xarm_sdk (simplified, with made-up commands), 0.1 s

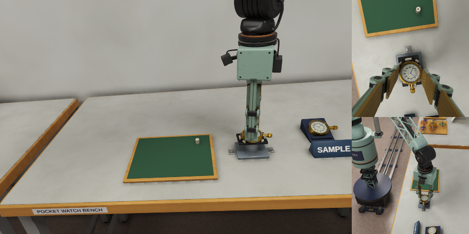R 667 720 87, 0 0 -100, 28 96 0, 57. Camera 515 73 489, -9 87 -48, 99 5 -9
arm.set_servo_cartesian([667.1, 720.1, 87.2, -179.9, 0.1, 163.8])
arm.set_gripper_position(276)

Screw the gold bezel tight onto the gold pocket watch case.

arm.set_servo_cartesian([667.0, 720.4, 85.3, -179.9, 0.1, 142.6])
arm.set_gripper_position(259)
